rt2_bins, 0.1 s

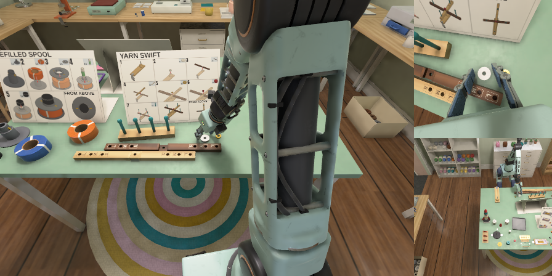R 532 45 39, 44 17 -88, 36 -93 0, 50. Base. Camera -2 122 597, 67 -11 -74, -16 -99 0

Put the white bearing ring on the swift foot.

0 128 128 126 128 128 128 163 128 128 128
